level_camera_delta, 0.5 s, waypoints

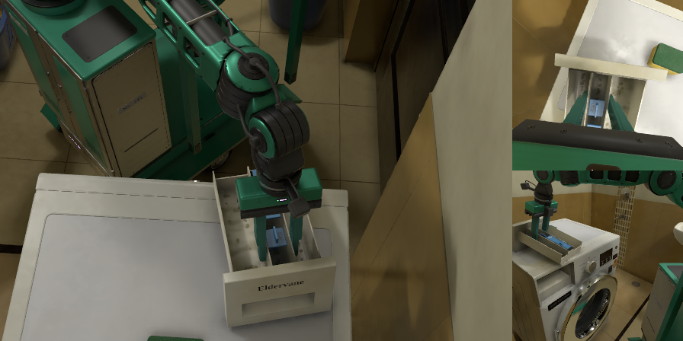R 84 1067 426, 6 96 -29, -98 0 -18, 44. Camera 1986, 4 88 48, 100 -4 0

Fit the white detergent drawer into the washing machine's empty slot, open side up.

R500447500500500500490
